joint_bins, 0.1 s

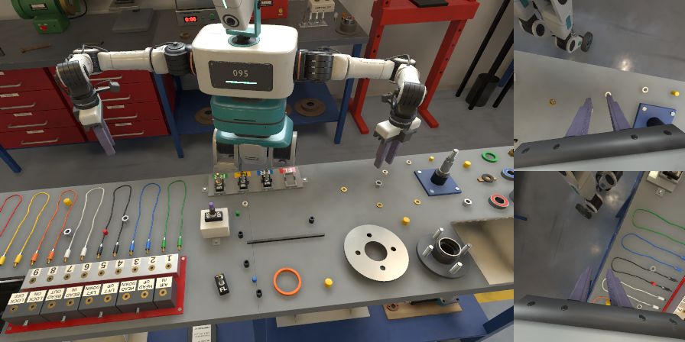R joints 90 82 -70 115 99 -108 96, 358 -403 142, 0 0 -100, 88 48 0, 34. L joints 115 116 -101 127 -91 105 -135, 234 486 65, 1 -2 -100, -55 83 -2, 36. Torso joints 351. Base. Camera 1007 204 797, -67 -13 -73, -16 99 -3

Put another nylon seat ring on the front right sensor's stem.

129 128 128 128 128 127 128 68 116 131 132 126 127 119 123 71 127 128 128 128
